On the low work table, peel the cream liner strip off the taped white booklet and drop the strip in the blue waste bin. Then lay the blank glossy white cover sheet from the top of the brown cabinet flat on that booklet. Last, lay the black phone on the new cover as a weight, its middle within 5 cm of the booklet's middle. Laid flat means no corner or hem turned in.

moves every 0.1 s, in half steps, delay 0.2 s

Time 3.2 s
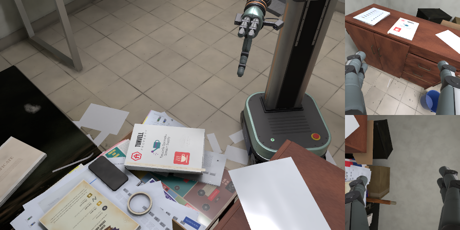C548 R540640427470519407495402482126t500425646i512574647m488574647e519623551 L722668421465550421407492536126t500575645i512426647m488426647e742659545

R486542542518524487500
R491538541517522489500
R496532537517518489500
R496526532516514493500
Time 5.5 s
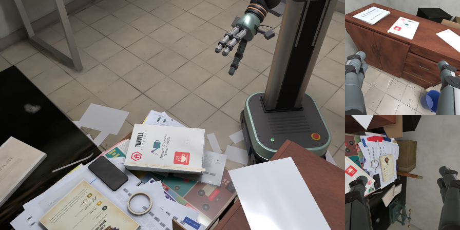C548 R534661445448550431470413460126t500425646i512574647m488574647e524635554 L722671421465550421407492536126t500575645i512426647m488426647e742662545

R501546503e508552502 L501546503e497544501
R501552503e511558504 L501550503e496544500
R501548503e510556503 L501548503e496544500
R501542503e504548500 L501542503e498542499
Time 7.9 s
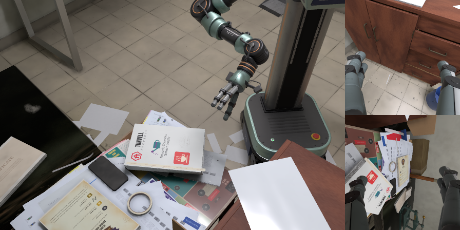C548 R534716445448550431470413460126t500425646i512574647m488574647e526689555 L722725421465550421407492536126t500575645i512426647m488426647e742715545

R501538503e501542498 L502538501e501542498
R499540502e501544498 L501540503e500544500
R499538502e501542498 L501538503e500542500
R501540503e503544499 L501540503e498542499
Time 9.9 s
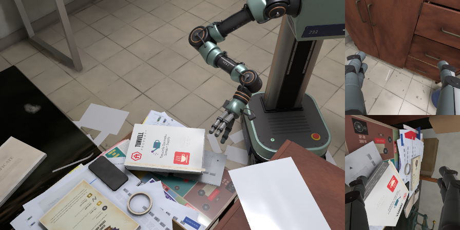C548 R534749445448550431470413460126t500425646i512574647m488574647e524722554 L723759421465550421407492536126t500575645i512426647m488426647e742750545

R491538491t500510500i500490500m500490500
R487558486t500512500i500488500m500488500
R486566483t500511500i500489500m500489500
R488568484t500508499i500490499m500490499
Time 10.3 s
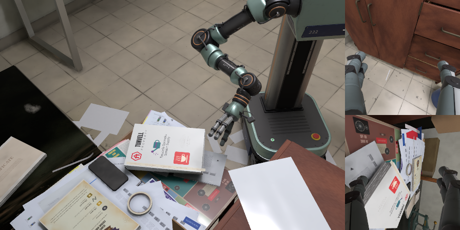C548 R533753444448550431470413460126t500427646i512571647m488571647e528727555 L723759421465550421407492536126t500575645i512426647m488426647e742750545

R489560487t500507500i500489500m500489500
R490546490t500506500i500489500m500489500
R493534492t500506500i500488500m500488500
R497516496t500507500i500489500m500489500
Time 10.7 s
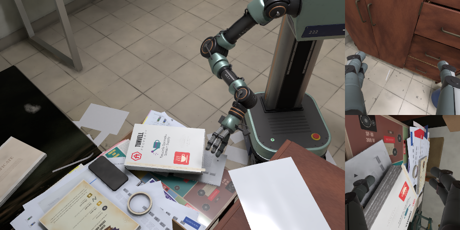C548 R530767440448550431470413460099t500441646i512556647m488556647e538738557 L723759421465550421407492536126t500575645i512426647m488426647e742750545

Rt500507500i500489500m500489500
R501498503t500508500i500488500m500488500
Rt500509500i500488500m500488500
Rt500509500i500488500m500488500
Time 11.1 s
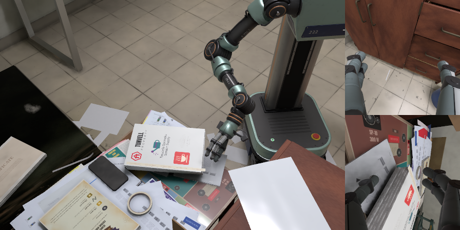C548 R529772439448550431470413460078t500448646i512543647m488543647e541741557 L722759421465550421407492536126t500575645i512426647m488426647e742750545

Rt500509500i500488500m500488500
Rt500509500i500488500m500488500
Rt500512500i500494500m500494500
Rt500512500i500494500m500494500
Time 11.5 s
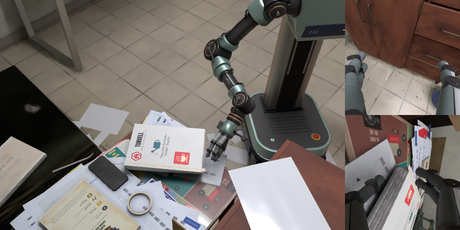C548 R529772439448550431470413460054t500458646i512530647m488530647e541741557 L723759421465550421407492536126t500575645i512426647m488426647e742750545

Rt500512500
Rt500502499i500497499m500497499
Rt500511496i500490497m500490497
R497500496t500505500i500499500m500499500
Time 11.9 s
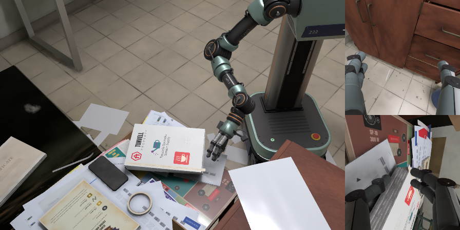C548 R529772439448550431470413460033t500471646i512522647m488522647e541741557 L723759421465550421407492536126t500575645i512426647m488426647e742750545

R486506483500502500500t500510498i500494499m500494499
R477512471t500497501i500504501m500504501
R475512468t500499501
R477508471
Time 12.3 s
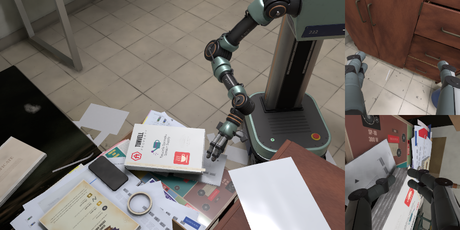C548 R528773438447550431470413460021t500479645i512517646m488517646e542742555 L723759421465550421407492536126t500575645i512426647m488426647e742750545

R479504477
R482500479
R484498480
R486498483
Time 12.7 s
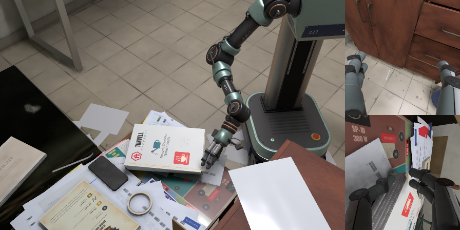C548 R524775432447550432469413460024t500478645i512519646m488519646e543743550 L722759421465550421407492536126t500575645i512426647m488426647e742750545

R491498491
hold
hold
Rt500505500i500496500m500496500
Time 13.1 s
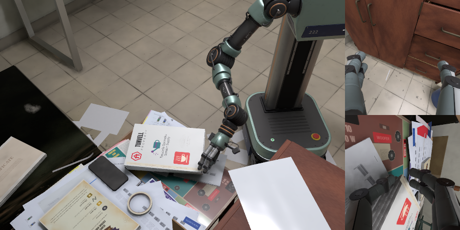C548 R520775427447550432469413460025t500478645i512520646m488520646e544743547 L722759421465550421407492536126t500575645i512426647m488426647e742750545

hold
Rt500505500
Rt500505500i500496500m500496500
Rt500505500i500496500m500496500
Rt500505500i500496500m500496500
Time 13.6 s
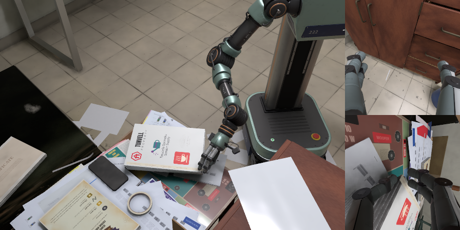C548 R520775427447550431469413460018t500482645i512517646m488517646e544743547 L722759421465550421407492536126t500575645i512426647m488426647e742750545

Rt500505500i500496500m500496500
Rt500505500i500496500m500496500
Rt500505500i500496500m500496500
Rt500506499i500496500m500496500
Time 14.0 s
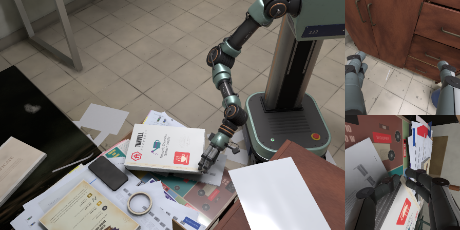C548 R520775427447550431469413460008t500487645i512513646m488513646e544743547 L723759421465550421407492536126t500575645i512426647m488426647e742750545

Rt500506499i500496500m500496500
Rt500506499i500496500m500496500
Rt500505500i500496500m500495500
Rt500504500i500495500m500495500
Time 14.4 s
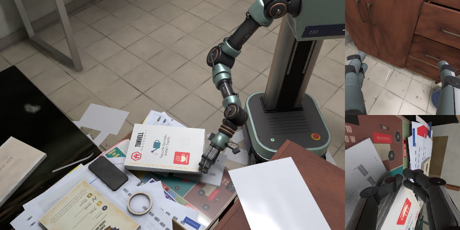C548 R520775427447550431469413460000t500493645i512508646m488508646e544743547 L723759421465550421407492536126t500575645i512426647m488426647e742750545

Ri500495500m500494500
Ri500494500m500498499
Rt500507497i500496498m500494497
Rt500509496i500495497m500492496
hold
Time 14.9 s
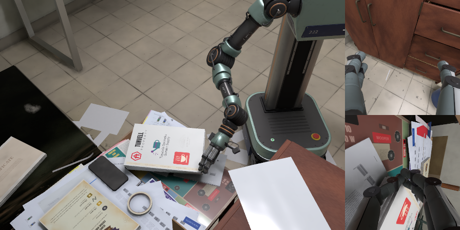C548 R520775427447550431470413460000t500495647i512504648m488507648e544743547 L723759421465550421407492536126t500575645i512426647m488426647e742750545

hold
R495490502
R489480503
R485474503i500495498
R485472503
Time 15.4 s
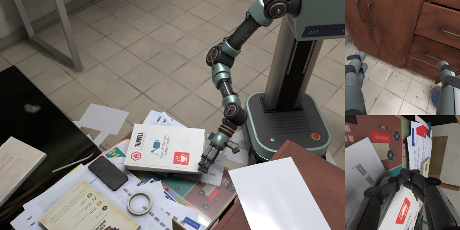C548 R520774427447550431470413460000t500497646i512504647m488507648e543742547 L723759421465550421407492536126t500575645i512426647m488426647e742750545

R483466502501502498500
R477458504504504497500
R468440505505508496500
R459424504506510494500
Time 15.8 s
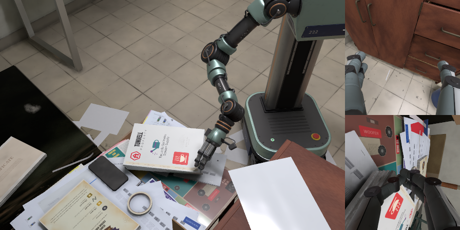C548 R516768428447551432468414460000t500497646i512503647m488507648e537738546 L722759421465550421407492536126t500575645i512426647m488426647e742750545

R451414505506512494500
R451410505506512494500
R449406506507512492500
R449406506507512492500
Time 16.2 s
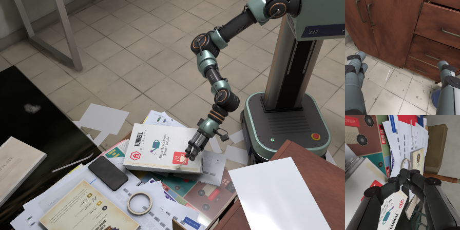C548 R507753429444556438462417459000t500497646i512503647m488507648e526724543 L722759421465550421407492536126t500575645i512426647m488426647e742750545

R449408506507512492500
R448408508507512492500
R448406508507512492500
R449408509507512492500
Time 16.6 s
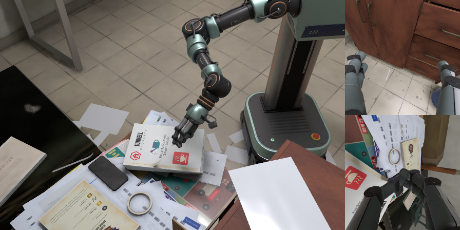C548 R496734430443562446454422459000t500497646i512503646m488507648e516704540 L722759421465550421407492536126t500575645i512426647m488426647e742750545

R448410508506512494500
R449410506506512494500
R453416506506512494500t500508496m500491497
R458420506507512495500t500509495i500494497m500490496
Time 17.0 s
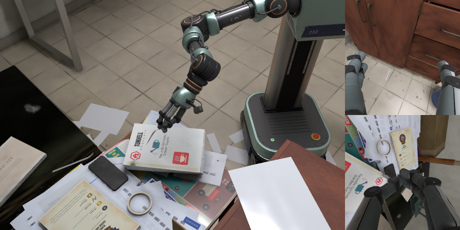C548 R486717431442567454447426459000t500497646i512503647m488507648e515696535 L722759421465550421407492536126t500575645i512426647m488426647e742750545

R468436505505510496500t500511495i500493497
R477454504503506499500t500512494i500492496m500489495
R488474505t500510495i500493497m500490496
Rt500506497i500496498m500492497
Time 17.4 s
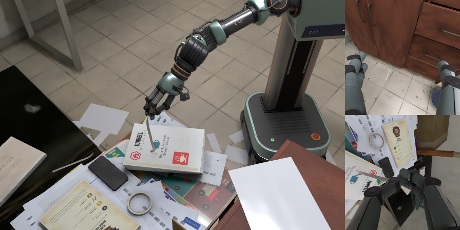C548 R476701432443572461440431460000t500498645i512503646m488506648e520700522 L722759421465550421407492536126t500575645i512426647m488426647e742750545

hold
hold
Rt500507497
hold
